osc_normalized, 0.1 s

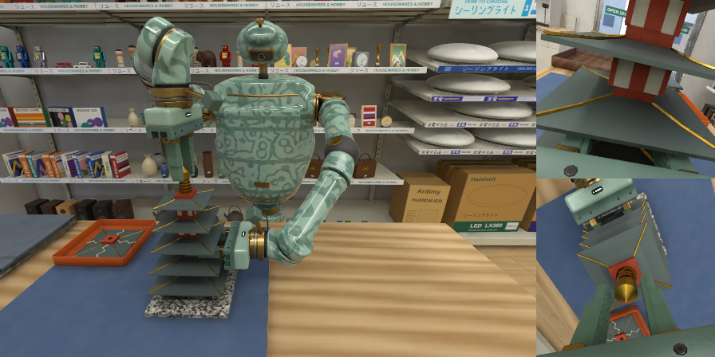R 609 -87 297, -1 0 -100, 99 -11 -1, 31. L 610 -82 133, 9 -100 0, -100 -9 0, 45. Base. Camera 1048 128 459, -93 -11 -36, -11 99 0

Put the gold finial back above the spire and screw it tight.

[0.000, -0.003, 0.001, 0.000, 0.009, 0.367, 0.44, 0.000, 0.000, 0.000, 0.000, 0.000, 0.000, 0.36, 0.000, 0.000, 0.000]
